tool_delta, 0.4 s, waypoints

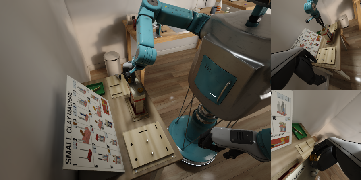R -42 473 527, -1 100 1, -56 -1 83, 18, tips 11 30 124, 25 62 125, 6 65 125. L 221 415 144, 0 100 0, 90 0 -44, 35, tips 15 -12 125, 15 -81 126, 7 -43 74. Base. Camera 667, -2 72 69, 100 3 0

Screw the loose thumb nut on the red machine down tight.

R498500500501500481485t510525490i497488496m499487495 L501499500500500500501t500500500i500500500m500500500 B500500500
